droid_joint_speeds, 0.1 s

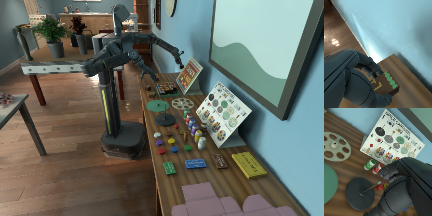R joints 126 104 -114 134 -108 72 -148, 392 -378 289, 0 0 -100, 100 0 0, 81, tips 13 -10 103, 18 89 104, 3 90 105, -11 90 102, -24 88 86. L joints 81 61 -103 80 52 -66 146, 586 477 126, 48 -12 -87, 17 -96 23, 31, tips 13 -17 104, 20 -60 105, 5 -60 105, -8 -33 50, -18 -34 45. Torso joints 775. Base. Camera 671 -1563 806, -12 84 -53, 99 16 2

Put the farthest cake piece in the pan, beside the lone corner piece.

[0.00, 0.00, 0.00, 0.00, 0.00, 0.00, 0.00, 0.00, 0.000, 0.000, 0.000, 0.000, 0.000, 0.000, 0.000, 0.000, 0.000, 0.000, 0.000, 0.000, 0.000, 0.000, 0.000, -0.07, 0.13, 0.03, 0.86, -0.33, -0.08, 0.04, 0.80, 0.000, 0.000, 0.000, 0.000, 0.000, 0.000, 0.000, 0.000, 0.000, 0.001, -0.004, -0.009, -0.002, -0.009, -0.009, 0.000, 0.000, 0.000, 0.00]
